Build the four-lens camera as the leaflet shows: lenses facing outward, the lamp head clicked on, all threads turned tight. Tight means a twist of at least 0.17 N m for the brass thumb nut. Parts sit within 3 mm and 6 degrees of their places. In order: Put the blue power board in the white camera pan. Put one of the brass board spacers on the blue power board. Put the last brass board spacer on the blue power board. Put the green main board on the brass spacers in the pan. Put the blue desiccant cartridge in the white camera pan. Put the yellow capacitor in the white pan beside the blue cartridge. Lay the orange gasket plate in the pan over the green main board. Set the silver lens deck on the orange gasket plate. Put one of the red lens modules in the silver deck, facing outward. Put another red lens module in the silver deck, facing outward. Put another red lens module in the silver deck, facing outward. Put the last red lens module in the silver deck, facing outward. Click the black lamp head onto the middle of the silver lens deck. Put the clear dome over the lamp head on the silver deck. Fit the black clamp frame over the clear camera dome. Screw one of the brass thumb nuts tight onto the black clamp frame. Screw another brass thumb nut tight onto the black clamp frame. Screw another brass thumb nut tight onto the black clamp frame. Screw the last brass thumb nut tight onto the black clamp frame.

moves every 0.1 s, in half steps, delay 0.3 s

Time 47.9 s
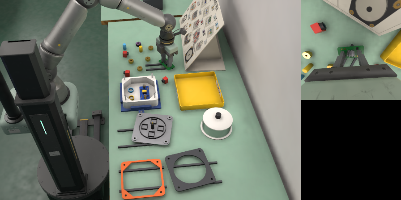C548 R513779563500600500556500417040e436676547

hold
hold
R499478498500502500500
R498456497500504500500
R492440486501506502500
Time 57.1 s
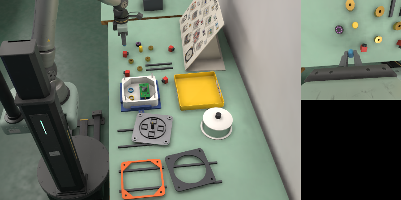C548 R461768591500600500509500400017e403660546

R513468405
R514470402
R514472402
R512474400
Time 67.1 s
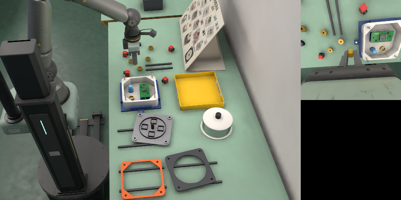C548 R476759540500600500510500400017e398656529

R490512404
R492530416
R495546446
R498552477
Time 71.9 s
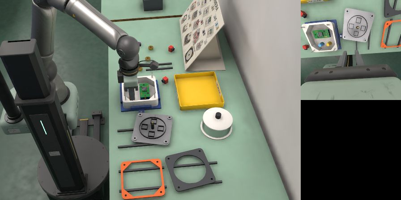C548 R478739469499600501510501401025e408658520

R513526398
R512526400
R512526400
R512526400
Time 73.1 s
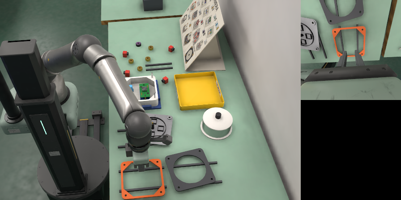C548 R487756402499600503511503401025e443691478

R504542485
R501530494
R500514500
R501506502
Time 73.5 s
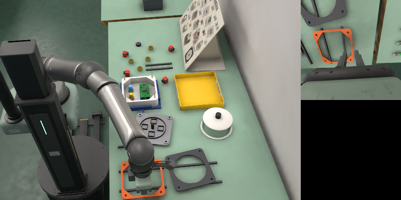C548 R489767389499600504511504401025e445707465

hold
R500500500
hold
hold
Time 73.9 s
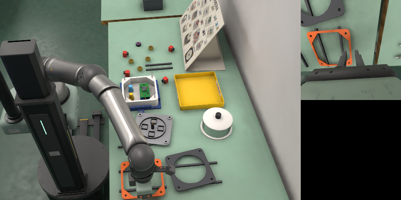C548 R489771388499600504511504401025e445709465

R497520502497502500500
R494540505493502498500
R495542504494500499500
R498532501
R500518500
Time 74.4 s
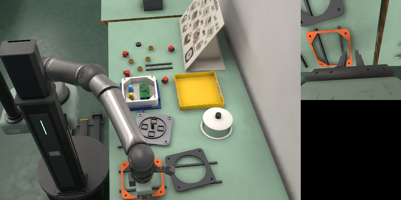C548 R489773388500600503510503401025e446708466

hold
R500500500
R500500500500502500475
R500500500
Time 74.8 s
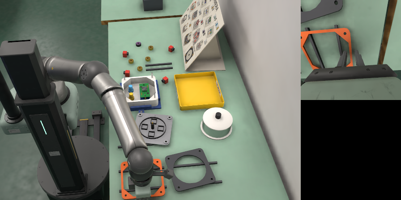C548 R488780389500600501510501401025e447708468

hold
hold
hold
hold
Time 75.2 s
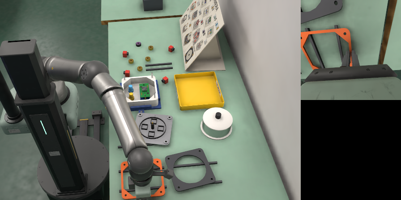C548 R488780389500600500509500400006e447708468

R498478501
R499452506
R499436526
R500432550
R499438576
R496450591e498428590
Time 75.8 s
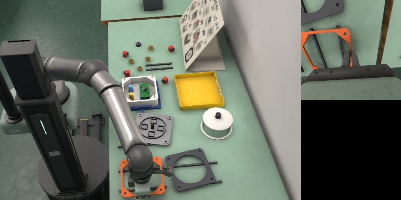C548 R488775389500600500509500400006e447706469

R496462601
R497470605
R495476606
R496480608
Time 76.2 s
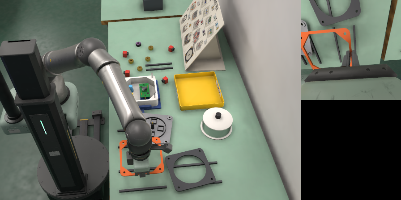C548 R488762404501600500509500400006e445691484

R496482608
R496484608
R496484608
R496484608
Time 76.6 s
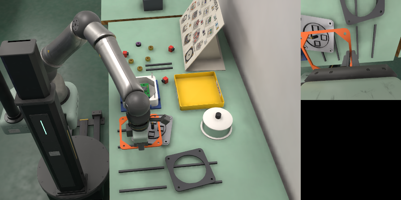C548 R486756431500600500509500400006e437674507

R496484608e447468560
R496484608
R496486608
R496488608
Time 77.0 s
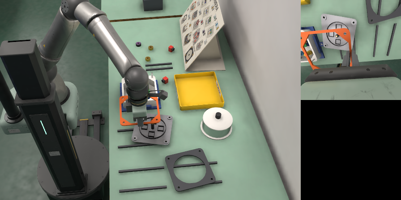C548 R485753452500600500509500400006e429667517

R498498607
R496510598
R497528575
R499542548
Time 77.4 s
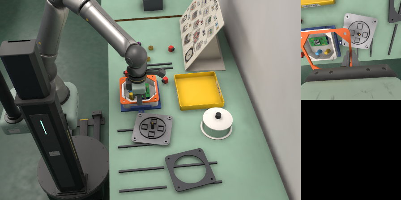C548 R484750476500600500509500400006e416661527

R501544524
R500536507
R499520498
hold
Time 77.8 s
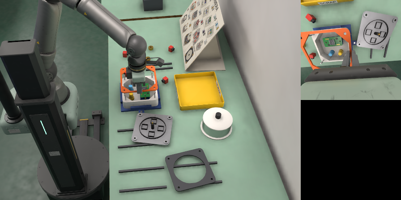C548 R483756493500600500509500400006e410659531

R500500500
hold
hold
R500506500
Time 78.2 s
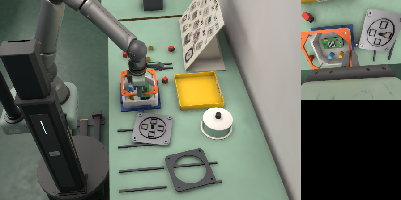C548 R483761494500600500509500400006e413660531

R500512500
R500512500
R500510500
R500510500
R500510500
hold
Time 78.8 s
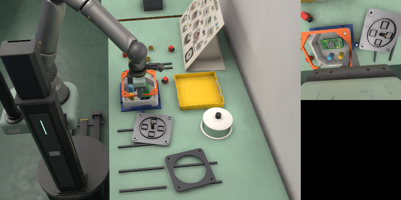C548 R483763494500600500509500400006e414661532

hold
hold
R500510500
R500518500
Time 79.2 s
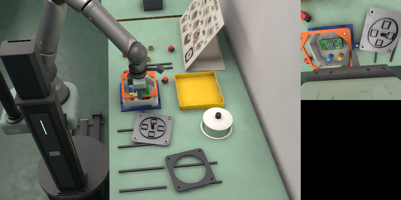C548 R483764494500600500509500400006e415661532

R500520500
R500518500
R501514502
R501510502
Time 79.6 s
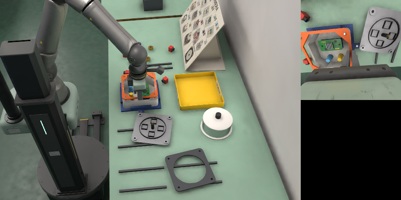C548 R483766494500600500509500400006e416662532

R500506500
hold
hold
R500500500500500500510
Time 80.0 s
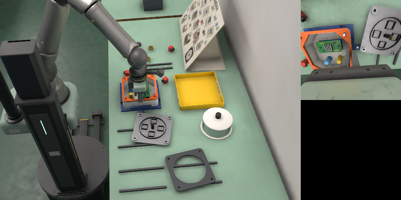C548 R484770494500600500509500400006e418662533

hold
hold
hold
hold
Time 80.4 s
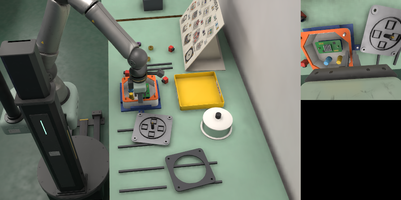C548 R484770494500600500509500400016e418663533

hold
R499480498
R501460494
R511454474500506500500
R523460450500512500516
R530472427500516500500
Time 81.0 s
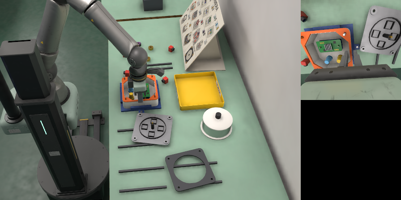C548 R483767494500600500509500400016e417662533

R534484416500518503500
R536496415500520503500
R534504419500518500500
R526518435500514500500
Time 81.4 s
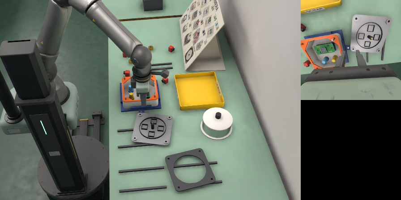C548 R489759481500600500500500400032e420663530

R519530453500510500500
R511532474
R504528492
R498518501
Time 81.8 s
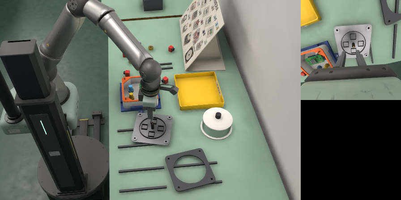C548 R496762466498600501487501401032e434671525

hold
R500500500
hold
hold
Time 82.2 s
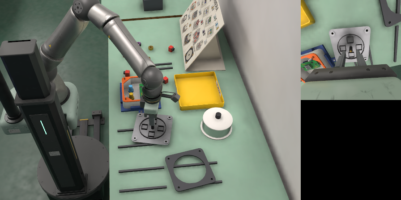C548 R496767464499600501486501401032e438674523

hold
R500514500500502500500
R498530501499502498500
R498538501
R498536501
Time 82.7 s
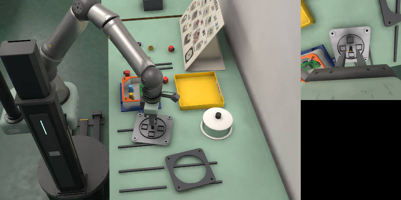C548 R497767464499600501486500401032e438674523

R500528500
R500520500e511508504
hold
R500504500
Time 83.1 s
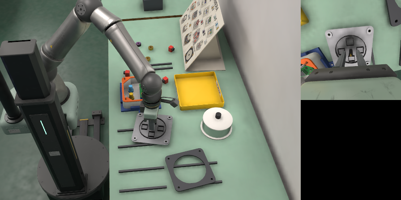C548 R496775464500600500485500401032e441676523

hold
R500500500500500500468
hold
hold
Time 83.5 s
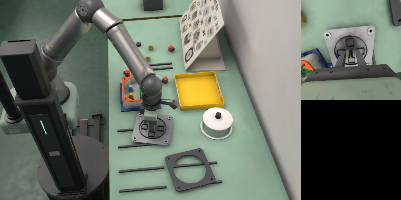C548 R496777464500600500485500401032e442677523

hold
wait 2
R500478500
R500452503500498500500
R497430512500496500500
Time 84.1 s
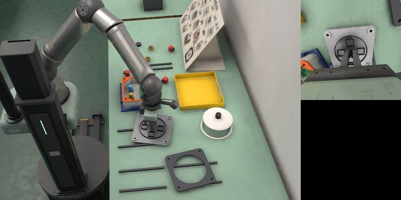C548 R496777464500600500485500401012e442677523

R494420522500494500500
R488418544500490500500
R482428566500488500500
R476446584500488500500
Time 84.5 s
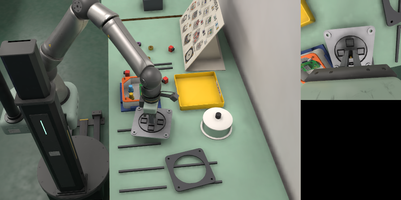C548 R496765465500600500487500401012e438673524

R473462593500488500500
R472476599500488500500
R472486602501488502500
R472492599501488502500
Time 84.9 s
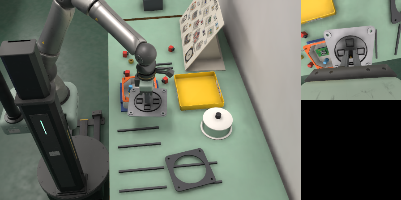C548 R491751481500600500496500400012e423664529

R474500592500490500500
R480516573500492500500
R486532551501494502500
R492536526
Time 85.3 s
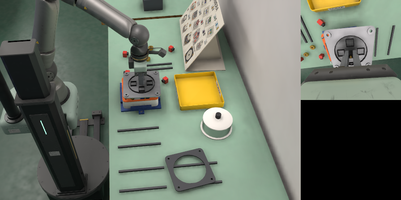C548 R485749503500600499505499400012e407658531

R498530507
R500518500
hold
R500500500
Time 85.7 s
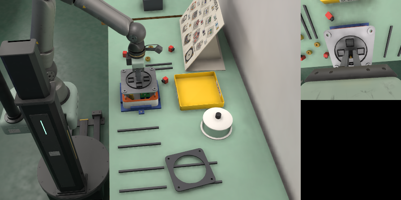C548 R482756512499600500509500400012e403657532

hold
hold
hold
R500504500
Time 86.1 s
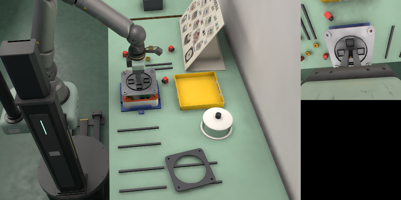C548 R482757512499600500509500400012e404657533

R499508498502498499500
R497510500
R500508500
R501508502
R500508500
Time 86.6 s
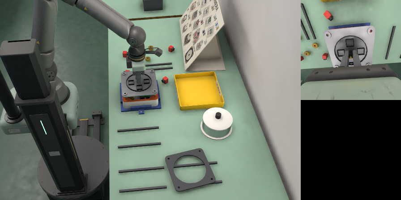C548 R482759512500600500510500400012e405658533

hold
hold
hold
R500510500
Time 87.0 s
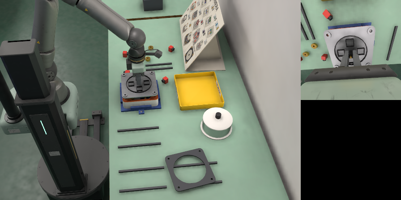C548 R482761512500600500510500400012e406658534

R500522500
R500522500
R500516500
R500508500
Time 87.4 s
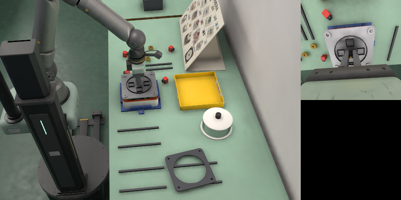C548 R482763512500600500510500400012e407658534

hold
hold
hold
R500500500500500500510
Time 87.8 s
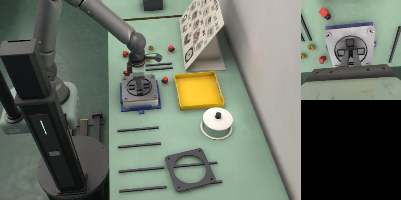C548 R482766512500600500510500400012e409659535

hold
hold
hold
hold
hold
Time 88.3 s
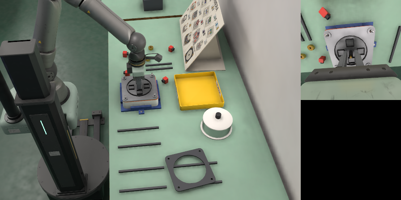C548 R482766512500600500510500400022e409659535

R500480500
R500458503
R496442511500502500500
R491440522500504500500
R477460550500508500500
R465488577500512500516
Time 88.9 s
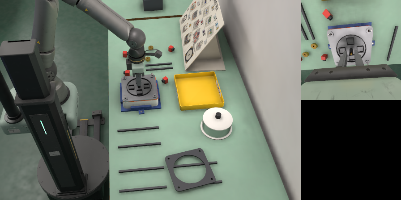C548 R482759512500600500509500400022e406658534

R459506589500514500500
R459518589500516500500
R463530583500516500500
R467540573500514500500
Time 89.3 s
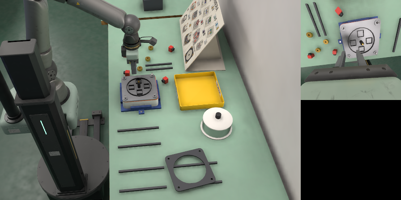C548 R476753525500600500502500400038e395655528

R476546551500510500500
R486548531501508502500
R494542515
R498532504
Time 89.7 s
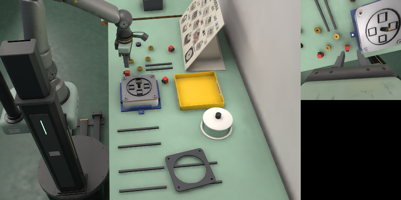C548 R468760542501600499491499400038e391654527

R500518500
hold
hold
hold
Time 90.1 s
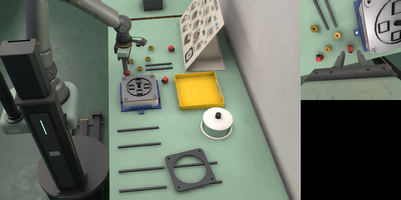C548 R466768545500600500489500401038e395655533

R501516502500504500500
R501532502499506498500
R501538502499506498500
R500534500502506499500
R500528500
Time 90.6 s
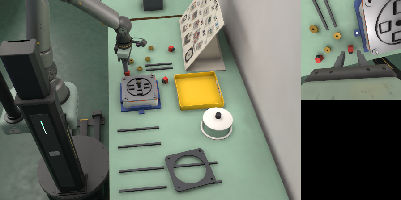C548 R467770545500600500487500401038e396656535

R500520500
R500510500
hold
hold
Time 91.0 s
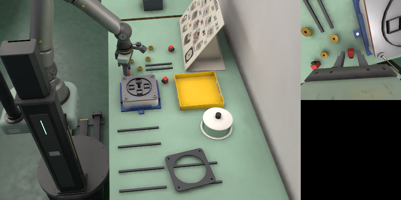C548 R467778545501600500484500401038e401658540

R500500500500500500462
hold
hold
hold
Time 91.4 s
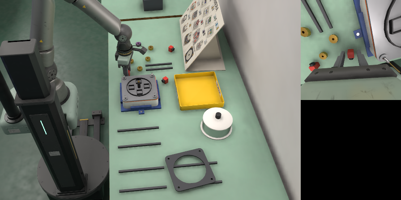C548 R467779545501600500484500401034e401658541

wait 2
R500476500500506500500
R502452499500514500500
R506434491500534500500
R512426479500558500500
